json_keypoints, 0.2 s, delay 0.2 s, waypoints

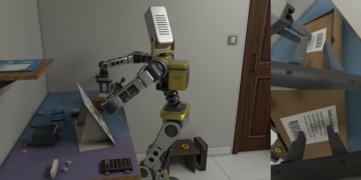R 527 -148 106, 0 1 -100, 100 3 0, 43. L 427 -91 139, 49 -79 -37, -63 -2 -78, 31. Base. Camera -284 1561 685, 30 -91 -29, -95 -31 -1
{"right": {"points": [526.4, -148.9, 226.2, 495.7, -149.2, 106.0, 558.3, -147.3, 106.3]}, "left": {"points": [368.6, 4.0, 183.7, 411.0, -91.4, 119.4, 442.9, -90.4, 159.0]}, "base": [0.0, 0.0, 0.000]}

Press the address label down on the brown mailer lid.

{"right": {"points": [498.0, -149.4, 213.1, 465.3, -150.7, 93.2, 530.2, -148.3, 93.1]}, "left": {"points": [354.9, 83.2, 223.4, 387.9, -12.8, 148.0, 437.9, -11.3, 210.3]}, "base": [-0.2, 0.0, 0.000]}
